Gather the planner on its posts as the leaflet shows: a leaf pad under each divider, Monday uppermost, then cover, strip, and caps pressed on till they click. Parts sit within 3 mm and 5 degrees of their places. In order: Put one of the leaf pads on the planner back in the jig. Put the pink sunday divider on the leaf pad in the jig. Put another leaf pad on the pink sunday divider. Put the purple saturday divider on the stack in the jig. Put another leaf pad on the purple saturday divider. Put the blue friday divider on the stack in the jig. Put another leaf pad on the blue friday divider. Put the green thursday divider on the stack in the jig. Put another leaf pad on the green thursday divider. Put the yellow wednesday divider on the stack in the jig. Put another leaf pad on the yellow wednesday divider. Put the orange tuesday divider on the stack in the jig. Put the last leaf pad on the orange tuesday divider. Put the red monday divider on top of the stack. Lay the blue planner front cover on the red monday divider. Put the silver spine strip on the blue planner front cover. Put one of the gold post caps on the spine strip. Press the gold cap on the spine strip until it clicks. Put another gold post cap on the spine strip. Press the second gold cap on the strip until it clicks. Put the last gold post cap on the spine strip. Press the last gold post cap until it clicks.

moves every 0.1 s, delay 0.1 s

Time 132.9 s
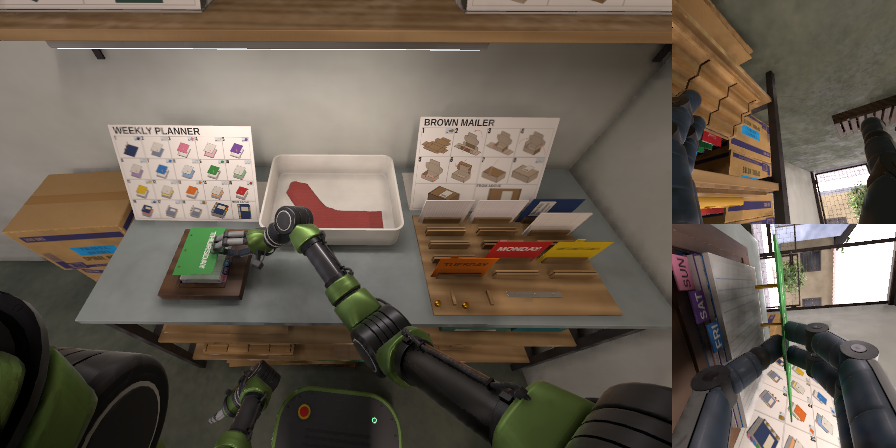C553 R419658348401508487492400499000t500494645i512507646m488507646e523639284 L412766272452587514448484416126t500575645i512426647m488426647e444655223 E506553

R499505499500501493500
hold
hold
R501500499
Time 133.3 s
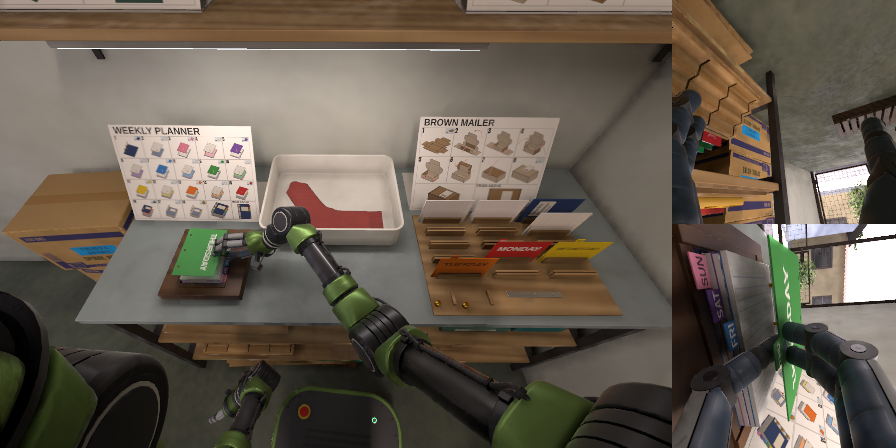C553 R419660348402515488485401499000t500494645i512506645m488507646e522639285 L412766272452587514448484416126t500575645i512426647m488426647e444655223 E506553

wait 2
R501496499499499503500
R502492499499499506500
R502484499500500506500
R502479499
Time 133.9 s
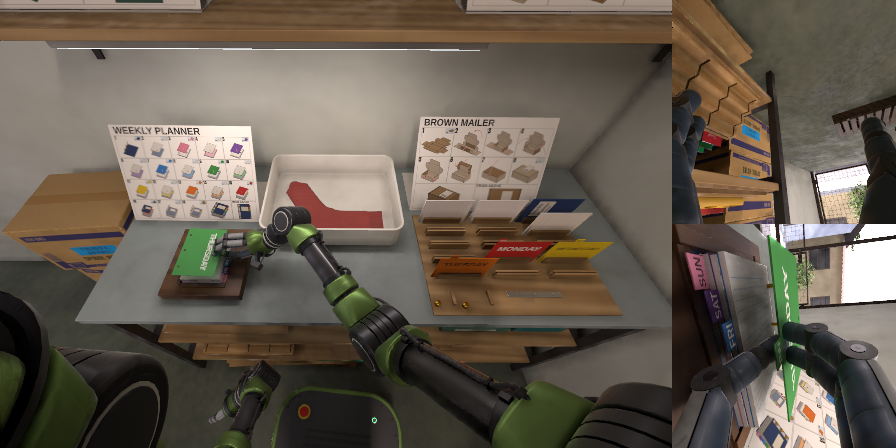C553 R419659348401512488488401500000t500494645i512506645m488507646e522639285 L412766272452587514448484416126t500575645i512426647m488426647e444655223 E506553

R501476499
R501479499500500501500
R500486499
hold
